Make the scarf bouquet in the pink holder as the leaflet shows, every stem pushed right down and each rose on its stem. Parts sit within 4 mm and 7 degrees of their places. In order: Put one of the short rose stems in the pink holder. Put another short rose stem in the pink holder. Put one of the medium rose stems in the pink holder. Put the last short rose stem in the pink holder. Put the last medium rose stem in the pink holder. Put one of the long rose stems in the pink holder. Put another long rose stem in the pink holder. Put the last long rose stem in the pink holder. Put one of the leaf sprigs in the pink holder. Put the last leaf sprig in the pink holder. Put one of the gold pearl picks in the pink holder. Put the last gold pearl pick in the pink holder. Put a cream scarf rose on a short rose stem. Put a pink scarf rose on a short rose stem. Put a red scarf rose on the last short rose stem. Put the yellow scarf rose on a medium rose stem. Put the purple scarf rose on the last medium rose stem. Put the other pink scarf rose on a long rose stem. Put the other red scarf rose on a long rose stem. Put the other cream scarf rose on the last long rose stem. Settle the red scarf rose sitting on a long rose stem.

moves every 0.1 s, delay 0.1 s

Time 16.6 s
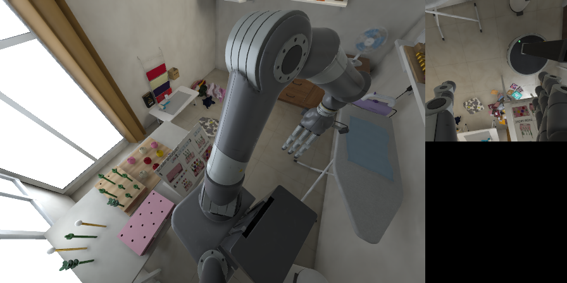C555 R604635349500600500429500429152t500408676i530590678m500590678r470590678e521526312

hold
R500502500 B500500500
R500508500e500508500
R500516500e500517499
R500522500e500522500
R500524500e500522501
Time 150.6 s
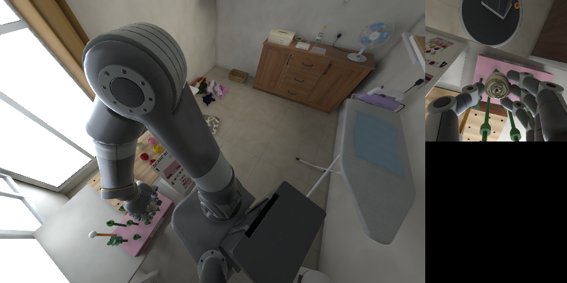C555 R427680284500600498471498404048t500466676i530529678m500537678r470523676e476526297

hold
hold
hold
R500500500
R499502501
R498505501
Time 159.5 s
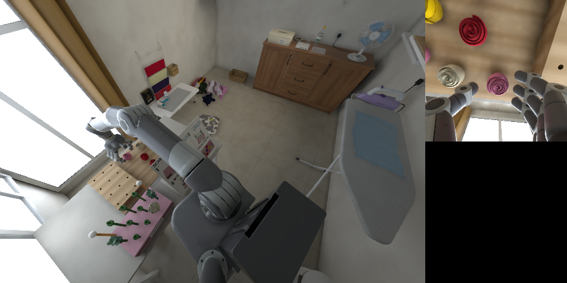C555 R350711370500600500455500411061t500456676i530540678m500541679r470541678e432595338

R497515500t500512500i500488500m500487500r500488500
R499510501t500512500i500488500m500496500r500487500
R500506500t500499500i500488500m500502500r500487500
Ri500488500m500501499r500487500
Rt500504499i500501499m500494499r500501499
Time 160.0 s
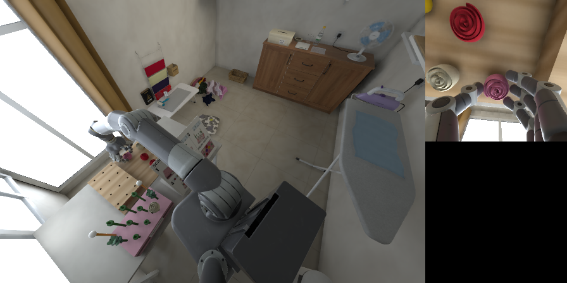C555 R350716371500600500455500411053t500462676i530523678m500538679r470523679e430599338

Rt500510498i500502499m500492499r500503499
Rt500514498i500502499m500492499r500503499
Rt500511497i500499499m500491498
R500498500t500510498i500498499m500489498r500498499
R500493500
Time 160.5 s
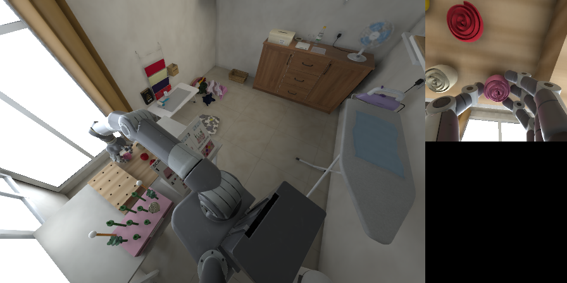C555 R350716370500600500455500411049t500466676i530524677m500538679r470524677e430599338

R500484500i500497499m500487497
R502471496500498500500
R504462491500496500500
R507456483500491500500
R510456475500486499500
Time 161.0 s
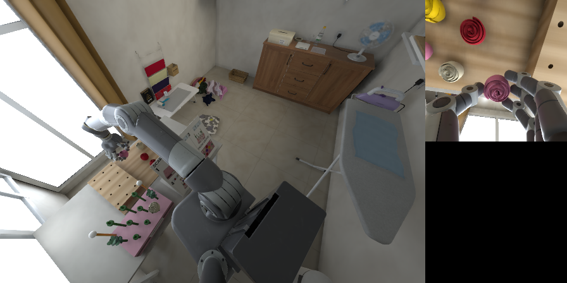C555 R351699366499600501462500407049t500465676i530524677m500538679r470523677e434584337

R512460467500484499500
R514466461499484499500
R516472458499485499500
R517475456499485499500
R520477455499484499500
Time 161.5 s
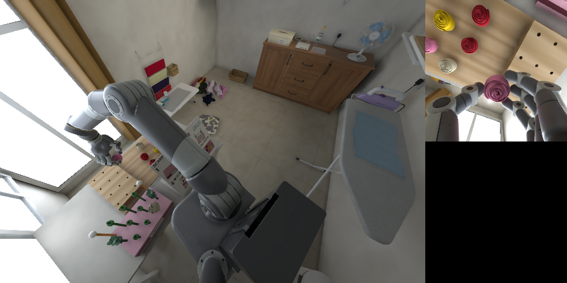C555 R359681345499600500491500400049t500465676i530524677m500538679r470523677e444562330

R522479455499484499500
R524480456499484499500
R525481457499484499500
R527482458499485499500
R528482458499485499500
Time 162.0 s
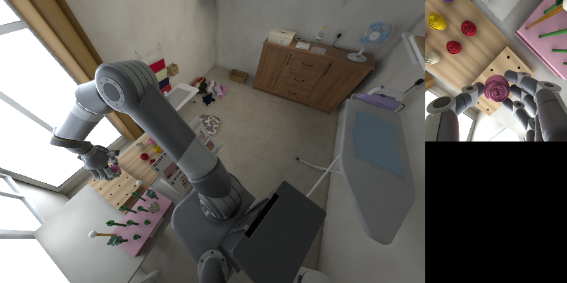C555 R373670321500600500521500402049t500465676i530524677m500538679r470523677e455545321

R530482458499484499500
R531483459499484500500
R532484461500485499500
R533484461500485499500
R533485461499484499500
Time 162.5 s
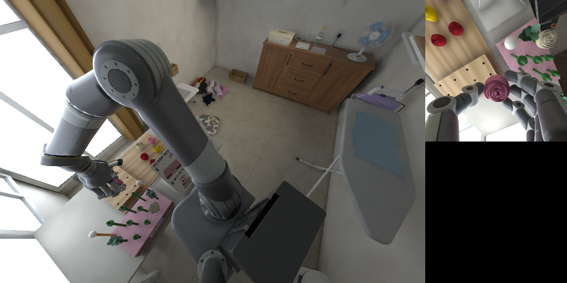C555 R391661299500600500549501413049t500465676i530524677m500538679r470523677e469532310

R534487461499484499500
R535490461499484499500
R535495460499484499500
R534505461499485499500
R531517464499486499500
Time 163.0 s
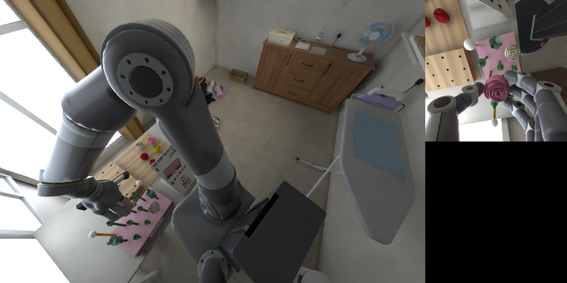C555 R410658278500600500573500432049t500465676i530524677m500538679r470523677e482525297

R524531473499488499500
R516541483499492499500
R508542491i500499500
R502535496
R501523499
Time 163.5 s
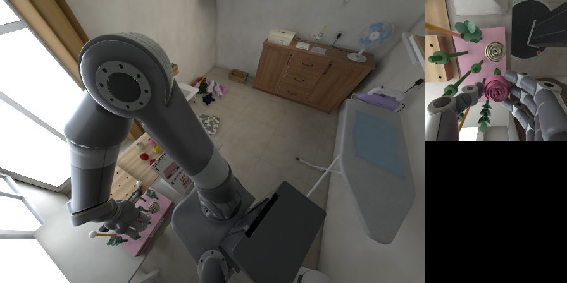C555 R418678268502600499581498442049t500465676i530524677m500538679r470523677e468530301

R500512501
R500505501
hold
hold
hold
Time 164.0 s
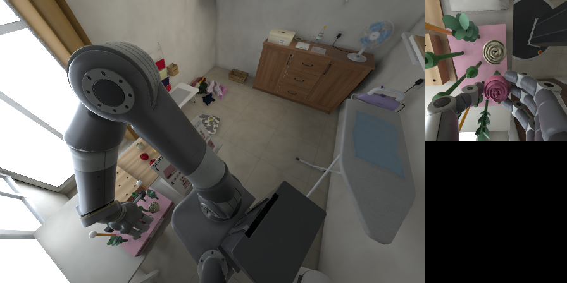C555 R418681269501600499581499441049t500465676i530524677m500538679r470523677e465532302

hold
R501502500
R501504499
R501505499
R501505500
R501505500
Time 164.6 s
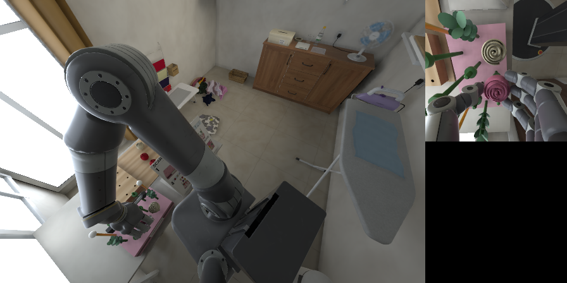C555 R418683268501600499581499441049t500465676i530524677m500538679r470523677e463533301

R500505500
R500506500
R500506500
R500505501
R500505500
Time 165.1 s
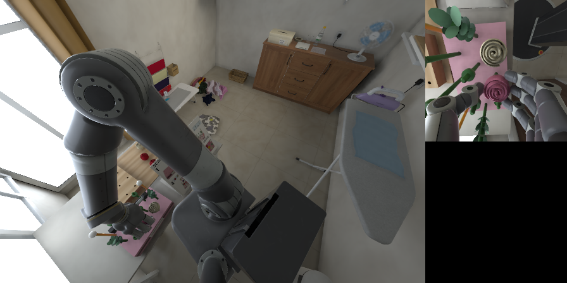C555 R418687268501600499581498441049t500465676i530524677m500538679r470523677e460534301

R500505500
R500505501
R500505501
R500505500
R500505499
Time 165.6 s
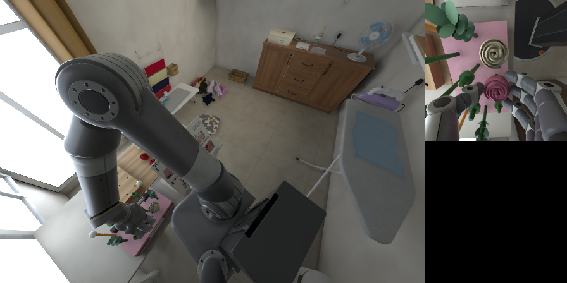C555 R418690268501600499581498441049t500465676i530524677m500538679r470523677e457536301

R500503500
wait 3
Rt500506499m500491498
Rt500502500i500499500m500497500
Rt500499500i500501500m500501500r500501500
Rt500498500i500503500m500502500r500503500
Rt500496500i500504500m500503500r500504500
R500500500t500495500i500506500m500504500r500506500
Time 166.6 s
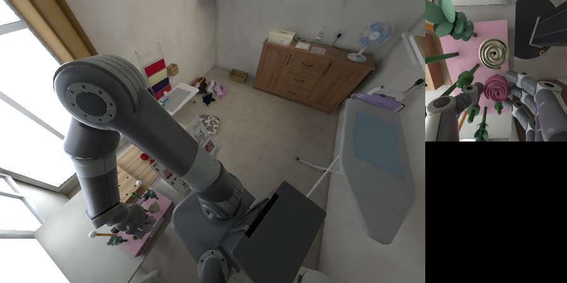C555 R418690269501600499581499442053t500464676i530526677m500540679r470525677e457536301

Rt500487500i500518501m500512500r500518501
Rt500485500i500522501m500514500r500523501
Rt500488500m500509499
Rm500501499
hold
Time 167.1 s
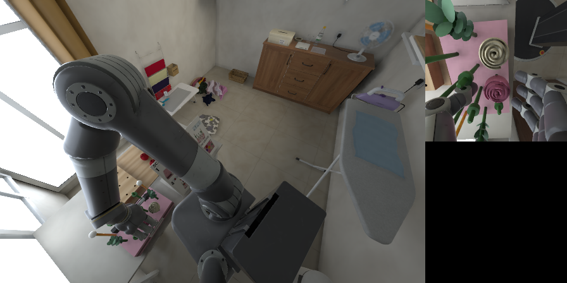C555 R418690268501600499581499442080t500449676i530548678m500553678r470548678e457536301

hold
Ri500501500
hold
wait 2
R500498500
R500493500
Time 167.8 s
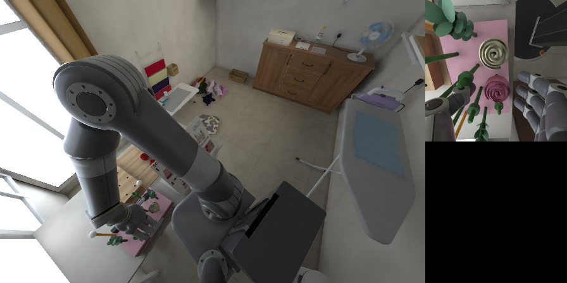C555 R418690268501600499581499442080t500448676i530550678m500551678r470550678e457536301

R500485500
R500473501
R500463503
R499459509500504500500
R497461515500508500500
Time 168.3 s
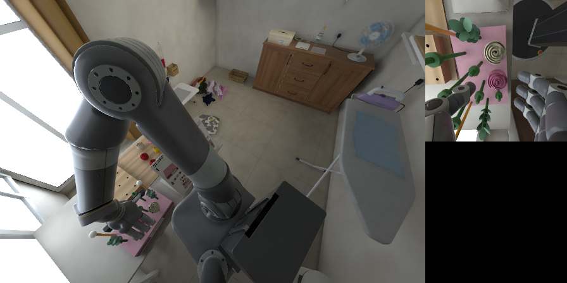C555 R418674270500600500580499440080t500448676i530550678m500551678r470550678e472528301

R495467521500513499500
R494474527500517499500
R493481532500518500500
R492485535500517500500
R493490536500517499500
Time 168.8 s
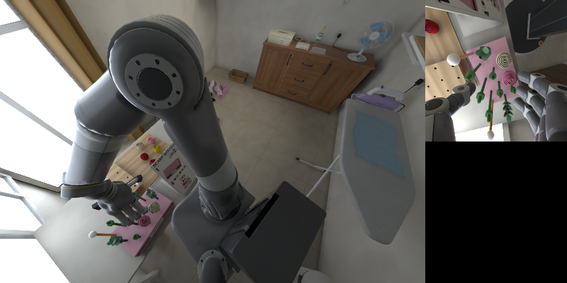C555 R414660286500600499558499419080t500448676i530550678m500551678r470550678e485524297

R492493537500518500500
R492496538500518500500
R493498538501518500500
R492500538501517500500
R492501537501517500500
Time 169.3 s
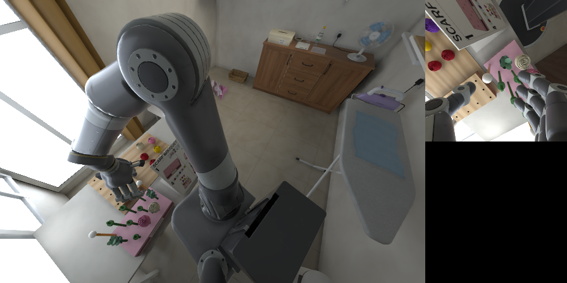C555 R410658306500600499528499404080t500448676i530550678m500551678r470550678e485525303

R492501537501518500500
R493501538501518500500
R493502538501517500500
R492502537501517500500
R492503537501517500500
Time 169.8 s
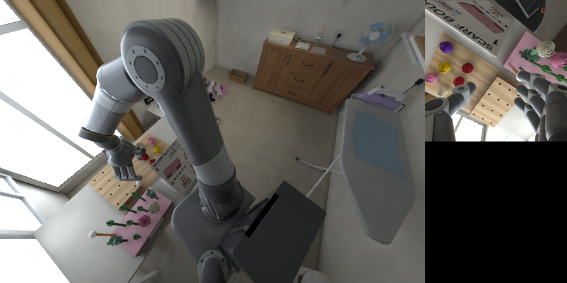C555 R405659327500600499494500400080t500448676i530550678m500551678r470550678e481529312

R492506536500517500500
R492509536501518501500
R492512536501518501500
R493515534501517500500
R494520532501517500500
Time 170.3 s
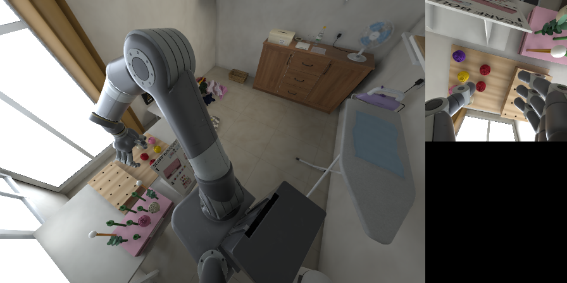C555 R401665347500600500460500408080t500448676i530550678m500551678r470550678e474535322

R494525527501517500500
R495530521501516500500
R497538515501510501500
R498546510
R499550504500500501500
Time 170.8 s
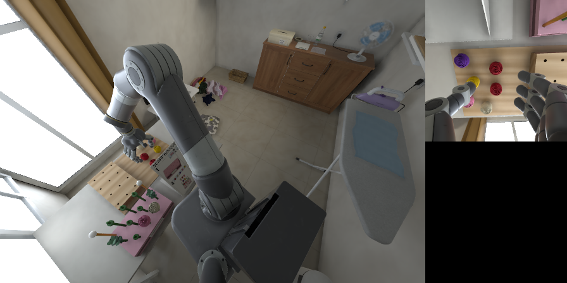C555 R398684358500600500441500420080t500448676i530550678m500551678r470550678e464546332

R500549501
R500542499
R500532498
R500521498
R501511500501500500500
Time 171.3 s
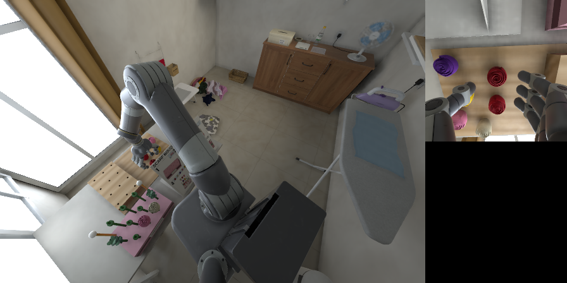C555 R398705358500600500441500420080t500448676i530550678m500551678r470550678e456558339

R501504500
hold
R500500499
hold
R500501500t500505500i500495500m500495500r500495500
R501507499t500512500i500488500m500488500r500488500
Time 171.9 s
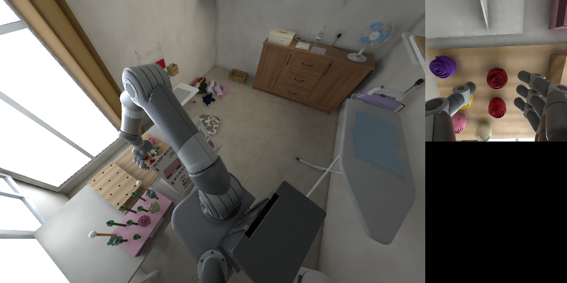C555 R398706358500600500441501420079t500448676i530549678m500550678r470549678e455558339

R502514499i500488500m500488500r500488500
R502518499t500512499i500488499m500488500r500488500
R502518499t500512499i500487499m500488500r500488500
R501514499t500512500i500488500m500488500r500488500
R500510500t500507500i500489500m500501500r500488500
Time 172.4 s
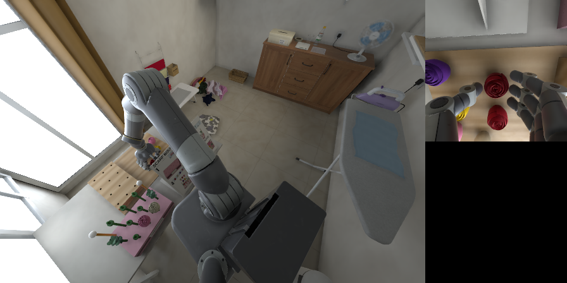C555 R399714358500600500440501420049t500463676i530530678m500535678r470531678e452563340

Rt500499500i500489500r500488500
R500506499t500502499i500501500m500497499r500501500
Rt500505499i500502500m500492499r500503500
Rt500510498i500501499m500491499r500502499
Rt500511498i500498499
